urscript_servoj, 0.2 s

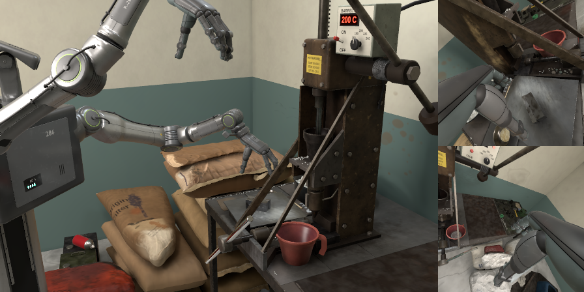R joints 122 7 35 14 -115 27, 705 47 731, 0 0 -100, 100 0 0, 114, tips 18 -13 147, 25 124 148, 5 125 149, -15 125 145, -33 123 122. L joints 26 63 89 62 -76 4, 665 606 199, 2 0 -100, -100 5 -2, 114, tips 18 13 147, 25 -124 148, 5 -124 149, -15 -125 145, -33 -123 122. Torso joints 651. Camera 1165 -909 817, -39 87 -30, 92 40 -3
servoj([2.1236, 0.1157, 0.6089, 0.2358, -2.0092, 0.4735]) # right
rq_move(0) # right
set_thumb([0.018, -0.013, 0.147]) # right
set_index([0.025, 0.124, 0.148]) # right
set_middle([0.005, 0.125, 0.149]) # right
set_ring([-0.015, 0.125, 0.145]) # right
set_little([-0.033, 0.123, 0.122]) # right
servoj([0.4503, 1.0988, 1.5451, 1.0749, -1.3229, 0.0667]) # left
rq_move(0) # left
set_thumb([0.018, 0.013, 0.147]) # left
set_index([0.025, -0.124, 0.148]) # left
set_middle([0.005, -0.124, 0.149]) # left
set_ring([-0.015, -0.125, 0.145]) # left
set_little([-0.033, -0.123, 0.122]) # left
set_torso([0.651])

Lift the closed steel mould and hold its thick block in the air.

servoj([0.4469, 1.0531, 1.5397, 1.0261, -1.3299, 0.0582]) # left
